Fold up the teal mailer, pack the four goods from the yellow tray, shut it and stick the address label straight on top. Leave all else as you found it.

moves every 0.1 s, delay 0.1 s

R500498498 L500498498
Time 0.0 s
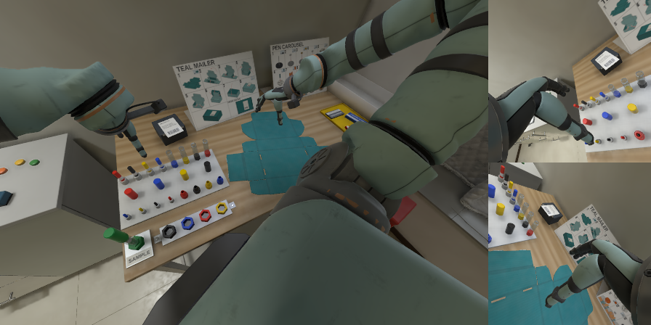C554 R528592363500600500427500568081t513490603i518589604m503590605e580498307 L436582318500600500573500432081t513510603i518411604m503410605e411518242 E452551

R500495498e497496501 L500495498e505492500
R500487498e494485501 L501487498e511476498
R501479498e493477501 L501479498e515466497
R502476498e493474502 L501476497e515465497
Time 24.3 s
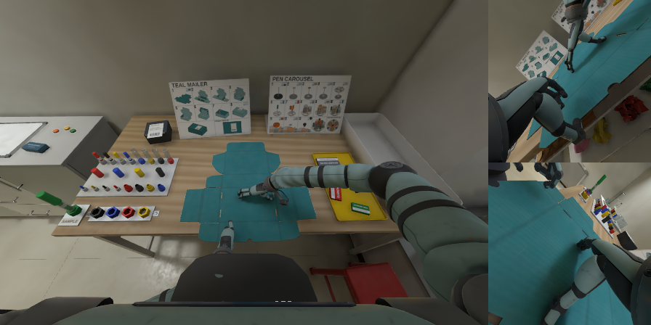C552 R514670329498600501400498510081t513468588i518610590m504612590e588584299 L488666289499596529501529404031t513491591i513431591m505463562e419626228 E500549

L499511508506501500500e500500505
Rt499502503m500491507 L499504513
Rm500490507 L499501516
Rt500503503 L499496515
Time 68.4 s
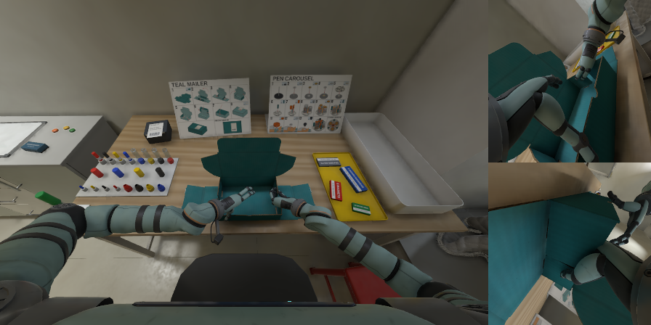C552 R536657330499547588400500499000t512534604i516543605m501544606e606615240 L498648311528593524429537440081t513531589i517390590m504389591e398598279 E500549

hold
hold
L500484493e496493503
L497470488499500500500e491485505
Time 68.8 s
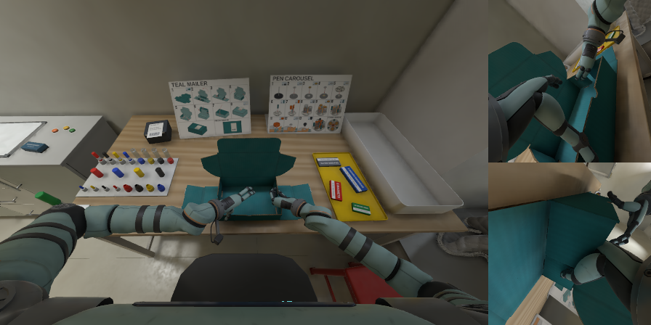C552 R536657330499547588400500499000t511534604i516543605m501544606e606614240 L498647311528593524429537440081t513531589i517390590m504389591e398598279 E500549

L479480494494499501500e481475502
L461495502488498501500e471464498
Rt507529484m503489494 L454501506485498501500e470458497
L452502507485498501500e474455497
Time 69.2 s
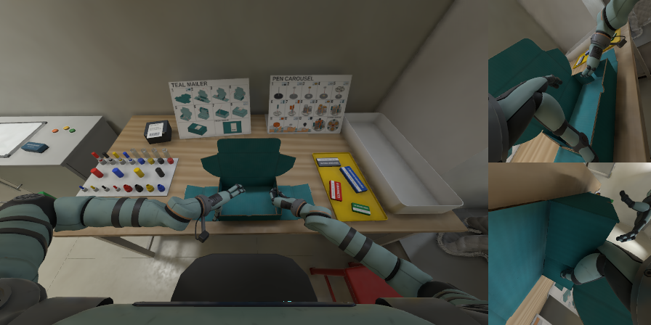C552 R536657330499547588400500499000t512534604i516543605m501544606e606614240 L489641309527595516430530435081t513531589i517390590m504389591e390587279 E500549

L452502507485498502500
L453502507485498502500
L455502506484498502500
L457503506485497501500
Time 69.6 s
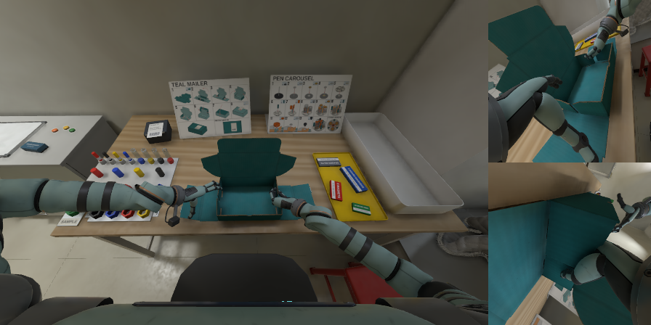C552 R536657330499547588400500499000t511534604i516543605m501544606e606614240 L465643312524597491432511427081t513531589i517390590m504389591e380567278 E500549

L460503505488494498500
L463503503491491495500
L466504502493489493500
L469504501494488492500
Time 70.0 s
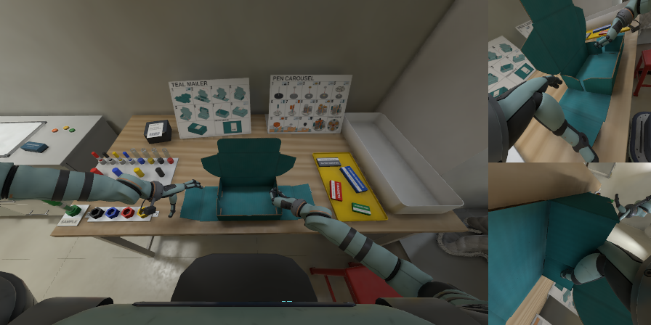C552 R536657330499547588400500499000t511534604i516543605m501544606e606614240 L450644313530593479439501421081t513531589i517390590m504389591e379552278 E500549

L471505500495487492500
Rm503488493 L471505499495487491500
L471505499495487491500
L473504500495488492500
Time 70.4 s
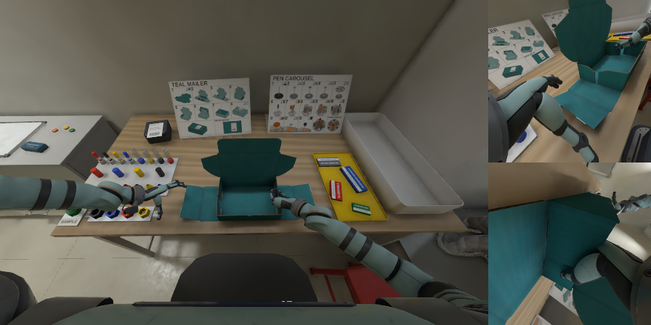C552 R536657330499547588400500499000t512534604i516543605m503544606e606614240 L436646314546586478456501410081t513531589i517390590m504389591e376551273 E500549

L484502499497493495500
L496500500
hold
hold
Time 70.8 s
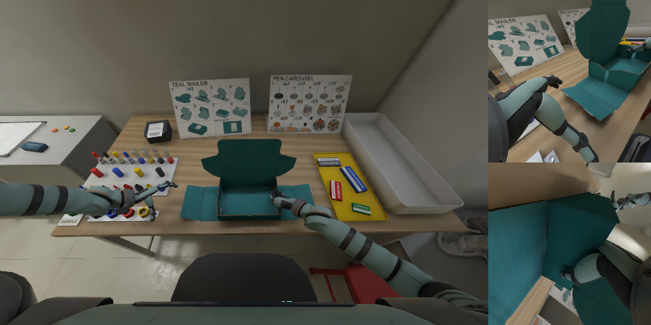C552 R536657330499547588400500499000t513534604i517543605m507544605e606614240 L429648314555581480466500406081t513531589i517390590m504389591e375552271 E500549

hold
Lt500498502i500503503m500501501
Ri499484492m497487493 Lt501493507i500509508m500506505
Lt502487511i500515512m500510509
Lt500483512i501517511m500517512
